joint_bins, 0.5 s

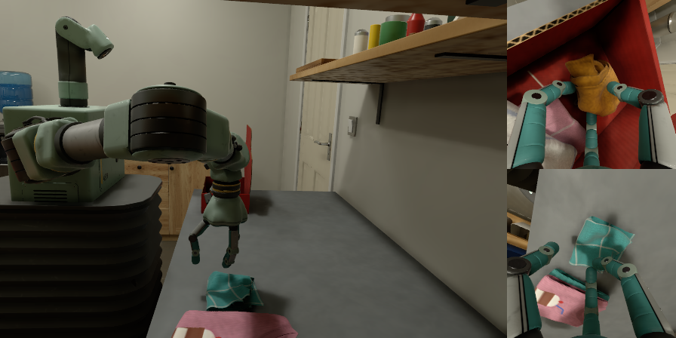R joints 109 43 -114 125 -110 87 -122, 400 -187 92, 0 0 -100, 100 -7 0, 38, tips 0 -61 146, 9 5 146, -9 5 147. L joints 107 74 -130 104 -151 101 94, 405 593 31, 0 54 -84, 1 84 54, 53, tips 0 35 147, 30 -17 146, -29 -17 146. Torso joints 301. Base. Camera 386 -899 443, 10 98 -20, 100 -9 4

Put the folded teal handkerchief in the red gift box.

128 128 128 128 128 128 128 69 128 128 128 128 128 128 128 128 128 129 130 130 128 132 127 125 67 128 123 127 122 132 126 135 131 126 128 128 128 128
